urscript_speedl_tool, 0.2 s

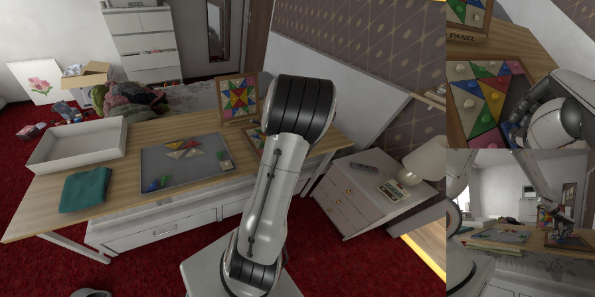R 282 667 681, 2 100 5, 58 -5 82, 5, tips 22 53 177, 34 78 178, 9 80 178, -14 59 85, -31 57 78. Base. Camera 728, 0 72 69, 100 0 0

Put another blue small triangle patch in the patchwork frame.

speedl(in_tool([0.001, -0.006, 0.040, -0.01, -0.05, 0.03]), a=5)
rq_move(255)
set_thumb([0.000, 0.000, 0.000])
set_index([0.000, 0.000, 0.000])
set_middle([0.000, 0.000, 0.000])
set_ring([0.000, 0.000, 0.000])
set_little([0.000, 0.000, 0.000])
set_base([0.000, 0.000, 0.00])
